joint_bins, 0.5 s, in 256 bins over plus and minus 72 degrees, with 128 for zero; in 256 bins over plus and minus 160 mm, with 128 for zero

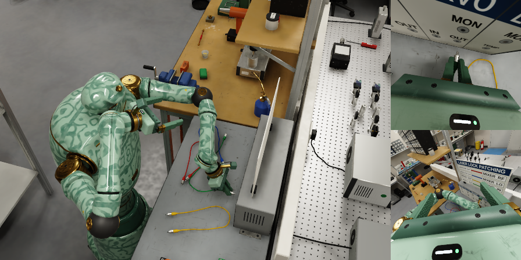R joints 116 39 -42 118 -113 86 19, 367 -47 565, 54 79 -29, 81 -58 -8, 110. L joints 95 16 -103 91 -146 84 61, 574 36 66, 50 -1 -87, 2 -100 2, 12. Torso joints 347. Base. Camera 752 -866 1475, -22 63 -75, 95 32 -1

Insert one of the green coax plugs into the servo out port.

128 128 128 128 128 128 128 255 127 126 129 118 132 124 121 1 128 128 128 128
